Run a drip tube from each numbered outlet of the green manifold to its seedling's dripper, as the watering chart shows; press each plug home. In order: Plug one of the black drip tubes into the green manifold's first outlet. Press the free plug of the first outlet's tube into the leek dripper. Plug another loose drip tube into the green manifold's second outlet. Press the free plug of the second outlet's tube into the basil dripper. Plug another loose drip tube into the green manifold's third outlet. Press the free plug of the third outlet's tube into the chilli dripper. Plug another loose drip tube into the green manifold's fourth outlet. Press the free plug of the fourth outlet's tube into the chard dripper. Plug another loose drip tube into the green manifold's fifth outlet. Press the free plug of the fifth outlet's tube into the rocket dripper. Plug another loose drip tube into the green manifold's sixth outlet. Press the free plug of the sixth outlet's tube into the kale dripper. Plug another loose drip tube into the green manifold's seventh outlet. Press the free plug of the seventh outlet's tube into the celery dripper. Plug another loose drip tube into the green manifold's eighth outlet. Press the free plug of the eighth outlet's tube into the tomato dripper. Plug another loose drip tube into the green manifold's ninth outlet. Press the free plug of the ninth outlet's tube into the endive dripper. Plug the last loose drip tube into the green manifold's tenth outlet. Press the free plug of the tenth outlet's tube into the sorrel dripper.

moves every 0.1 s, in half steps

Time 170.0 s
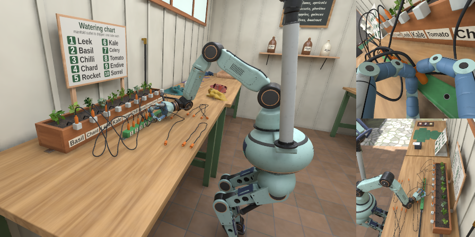C520 R465587511417511445481586547006t500491632i514502633m490499628e549500528

R498520501
Rt500512493i480495487m510501494
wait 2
R498512500t500510493i483494488m507499495
R500506500t500503497i491498494m502502499
R500500502t500494500i500503498m495506503
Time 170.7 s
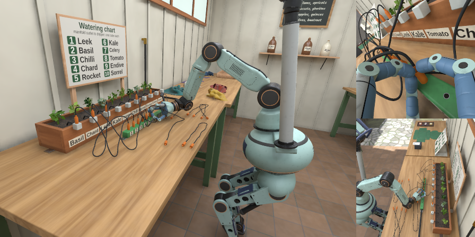C520 R466587511417512445481586547007t500491632i514501633m490499629e549500528

R499494504t500491501i503505500m493507504
R502488507t500491501i503506500m493508504
R509486513t500494501i501507500m495508503
R516482517t500499500i499504500m498507501
R526478519i499502500m500506500
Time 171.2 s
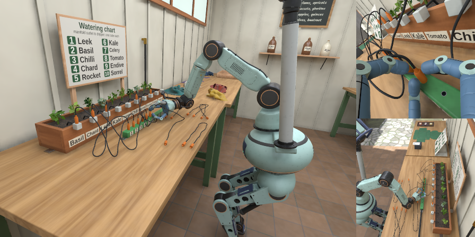C520 R467584513417512445482587547022t500481633i516509632m482509633e552497529

R543472525506500500500m502502500
R560466534516498500500m502498499
R568448540533492506500
R567434538551484511500
R551438519560472515500m501499500
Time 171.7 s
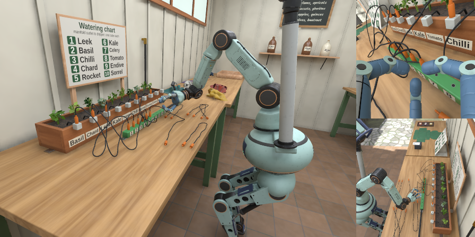C520 R483573522419522445476573564021t500482632i516509633m484509632e566482529

R530450497563462518500
R512468476561454520500
R508480461559450519500
R506488450557448519500
R506492446553448518500
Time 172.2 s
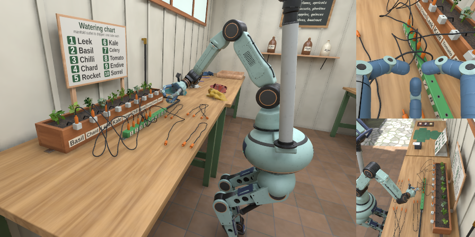C520 R488565515439543434437523574020t500482633i516509633m484509633e574473521

R504496443551446519500
R502498443548444521500
R503500441548442522500
R503500439546442522500
R502502436542442523500
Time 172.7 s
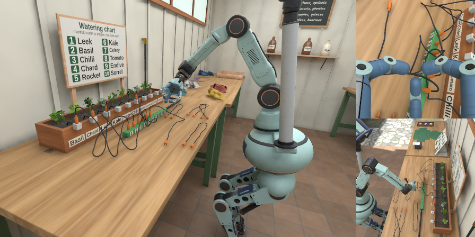C520 R490565499463565433408481533020t500482633i516509633m484509633e575469512

R502504435542440523500
R502504436539438524500
R502504435537438524500
R502506435535438525500
R502508435535436525500
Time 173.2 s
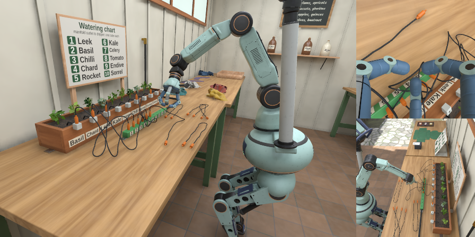C520 R491567481482581444415458467020t500482633i516509633m484509633e574468504

R502510436533436525500
R502512436531436524500
R502516435529434524500
R504518435530434522500
R504522437530434522500
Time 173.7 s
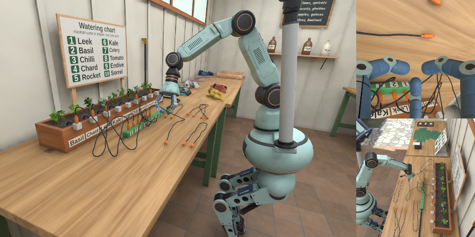C520 R492571464491592462463462415020t500482633i516509633m484509633e572468495

R503528439528432521500
R503536439526430521500
R502544443526432519500
R502556451523440514500
R501562463518450509500
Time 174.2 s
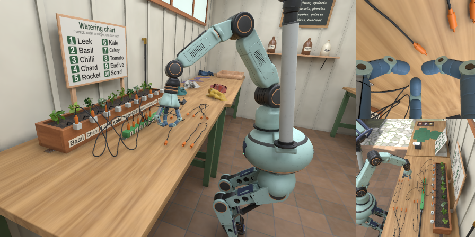C520 R493583449492598481527483405020t500482633i516509633m484509633e566472486

R501552480514466503500
R500534492508482500500
R500518498
hold
hold
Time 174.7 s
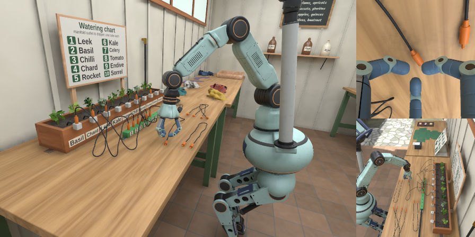C520 R493591446494599486543490410020t500482633i516509633m484509633e562476482

hold
R499520504t500496500i504502500m496502500
R499538506
R499546504502498500500
R498542500501498502500
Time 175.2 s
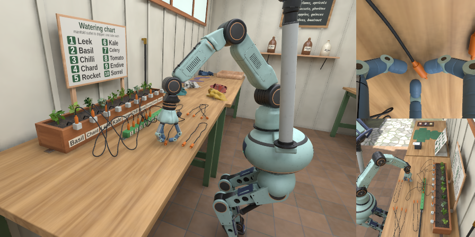C520 R493599447494599487544491411028t500478633i519511633m481511633e559479481

R500528500
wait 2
Rt500498502i501500501
Rt500504502i497498501m504498500
Rt500504501
Ri497497501m505498500
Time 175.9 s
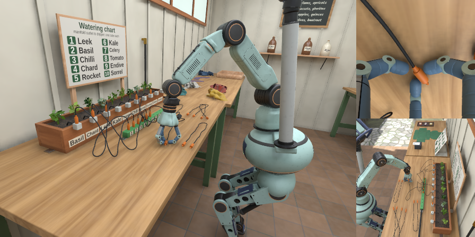C520 R493600447493599487544492411022t500482632i517510632m483510633e558480481

Rt500503501i496497501m505497500
hold
Rt500503501i499499501m501500500
Rt500503500i501501500
Rt500499500i499499500m502499499
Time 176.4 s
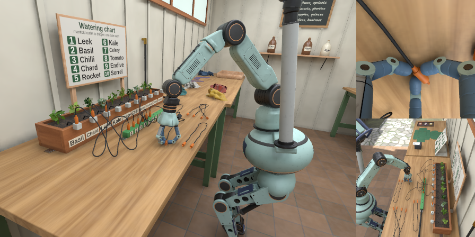C520 R493600447493599487544491411015t500486632i514508632m486508633e558480481

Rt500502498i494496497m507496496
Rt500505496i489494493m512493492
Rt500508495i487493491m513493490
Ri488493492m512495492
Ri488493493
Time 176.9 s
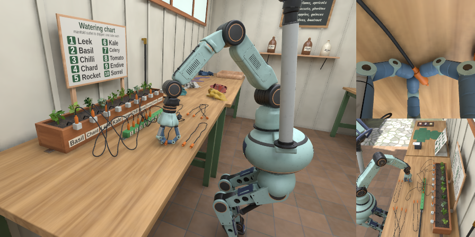C520 R493601447493599487544491411008t500489629i513508630m490501630e557480481

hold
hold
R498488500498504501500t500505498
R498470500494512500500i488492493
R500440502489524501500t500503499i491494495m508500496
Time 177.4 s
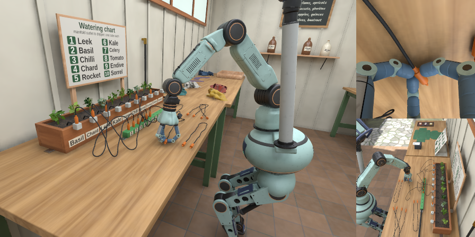C520 R492598447492599485540489409007t500490630i512508631m490501630e559479482

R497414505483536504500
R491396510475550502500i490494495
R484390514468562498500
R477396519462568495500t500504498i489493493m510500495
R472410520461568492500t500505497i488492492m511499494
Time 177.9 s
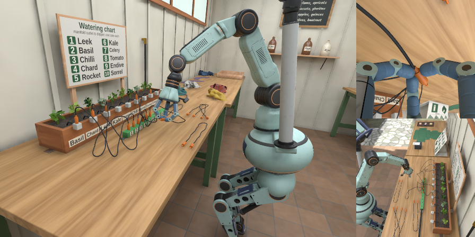C520 R489571450480593468493466406007t500490630i512508632m490500631e573467490

R469424523460566488500t500506497i486491491m512498493
R465434524459566483500m512498492
R463444526457564481500t500506496
R460452527455562480500t500507496i486491490m513498492
R460460529455560480500
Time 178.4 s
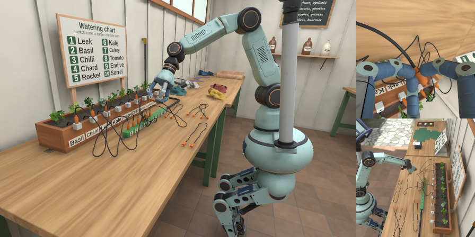C520 R479553456468580450438442447006t500491631i512508632m490500631e578465496

R458466528454560478500
R457472530453558476500
R455478532451556475500
R453482531449554475500
R453486531447552474500
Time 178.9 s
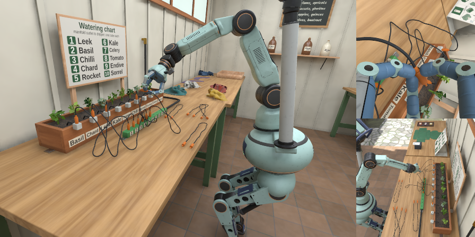C520 R466545464454564438413452514006t500491631i512508632m491500631e574467500

R451490531445550474500
R450492533443548473500
R450494533441546473500
R450496533441544473500
R448500532441542473500
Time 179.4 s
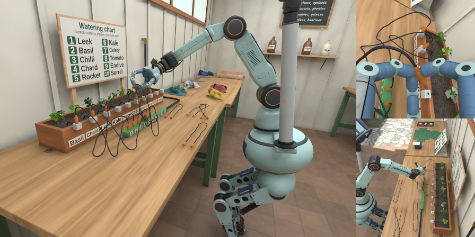C520 R453542472440543433425498566006t500491631i512509632m491500631e566473504

R448504532437540474500
R448510532436538476500
R447516532436536476500
R445526531435536473500
R445538529434534475500
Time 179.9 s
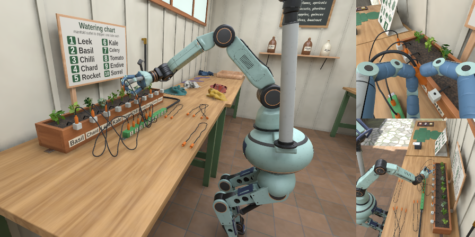C520 R438545481425521437457557570006t500491631i512509632m491499631e556483508

R453554523442528477500
R461564517454522480500
R475556510470514486500
R487538503487506493500
R496518499497502497500t500505497i487491492m511499493
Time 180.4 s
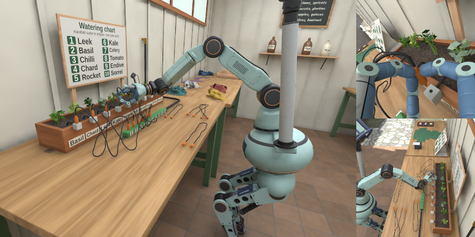C520 R428559486418512445479585549006t500491631i512509632m491499631e546495509

R500506500t500504498i489492494m509500495
Ri489492493
R500500500t500504497
hold
hold
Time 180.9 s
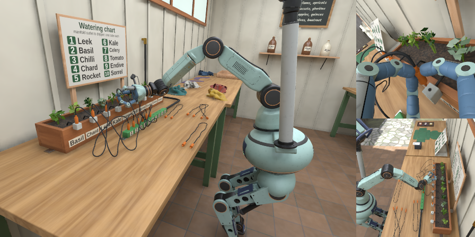C520 R428559486417512445480585549006t500491631i512509633m490499632e546495509

R500506500500500502500
R500510500499500504500
R500514500
R502514500500500502500
R500512500500500502500
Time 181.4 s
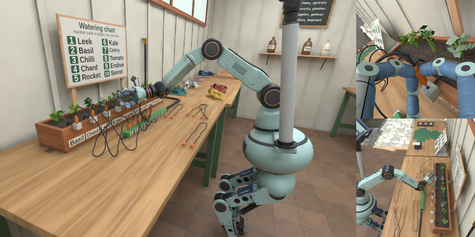C520 R428562486417510445478585548006t500491631i512509633m490499632e545497509

R499510498
R497508495
R497508495
R498510500
R500512500
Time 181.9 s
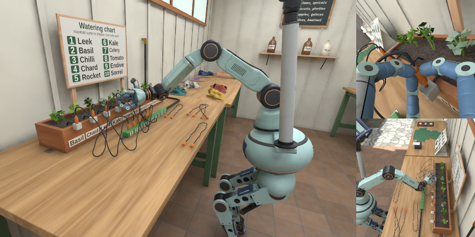C520 R428564485417509445477585548006t500490631i512508633m491499632e544499509

R500518500t500505497i488491491m510501494
R500524500t500506496i486491490m511500493
R500528500t500507495i485491489m512500492
R500532500t500508495i484492489
R500530500
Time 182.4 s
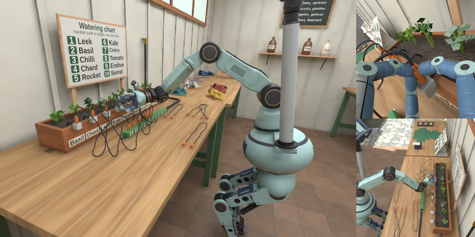C520 R428567485417509445477584548007t500488632i513506633m491497631e542502510

Ri485493490m512501492
hold
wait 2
R498514500t500505497i492496495m506500496
R500506500t500501500i499500500m500501500
R500504500t500498500i502501500m498501500
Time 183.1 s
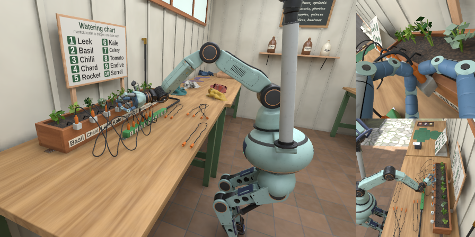C520 R428568485417509445477585548009t500487632i514505633m490497632e542501510

R500500500t500496500i503502500m496502500
R503494503t500494500i504503499m492507500
R508490508t500494501i503504500m493510501
R519484515t500498501i500502500m496509501
R528480521m500505501
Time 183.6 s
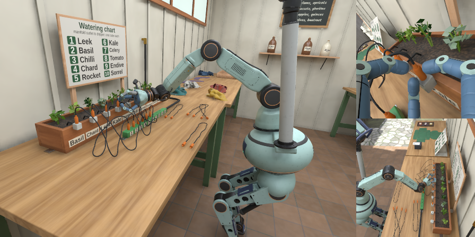C520 R431565488417509445478585548021t500481633i517509633m483507632e544498510

R543474527508500500500m501503501
R555464535520498503500i499500500
R564450539538492512500
R564440539555486520500
R551442534564480524500
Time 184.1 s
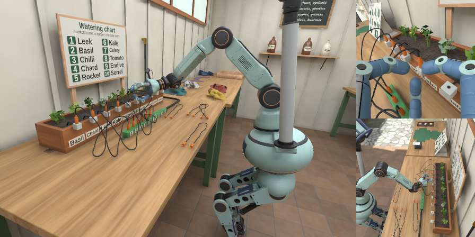C520 R446553497419518445466562571020t500482633i516509633m484509633e557483513

R537454524565476527500
R530472520565472527500
R531486522566472525500
R533498523564472523500
R537504524565470521500
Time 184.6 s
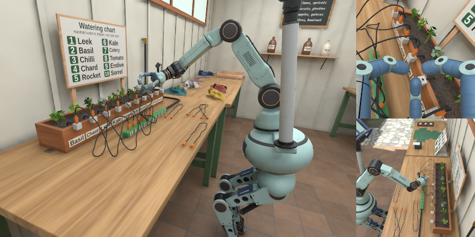C520 R456548503427535442438502579020t500482633i516509633m484509633e567475514

R537508524563466520500
R537512524563464520500
R535514523562464518500
R537516524562462518500
R537516524560460515500
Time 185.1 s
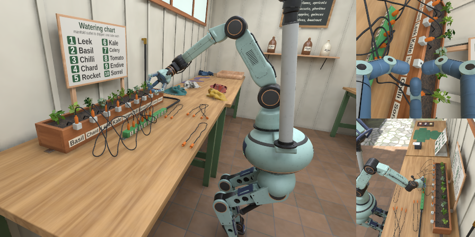C520 R466553510438556446422451539020t500482633i516509633m484509633e572471513

R539520524560458515500
R539522524558454515500
R539522524557452512500
R539522524555450510500
R538524522553450509500
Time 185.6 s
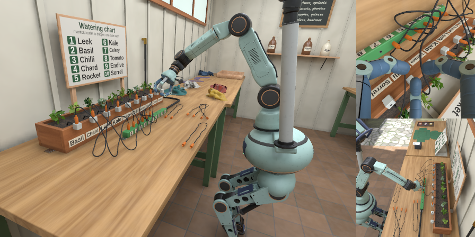C520 R478559517451575456427437473020t500482633i516509633m484509633e577468512

R538528522552448507500
R538530522550444505500
R537532524547442504500
R535534523545440501500
R536538521544440499500
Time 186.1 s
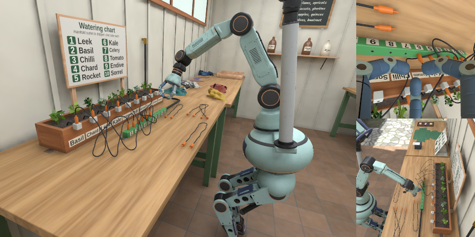C520 R488568524466590471462459417020t500482633i516509633m484509633e578467511

R534544519540438498500
R532552520536436495500
R530560518534436490500
R523568514528440488500
R516568510521450489500
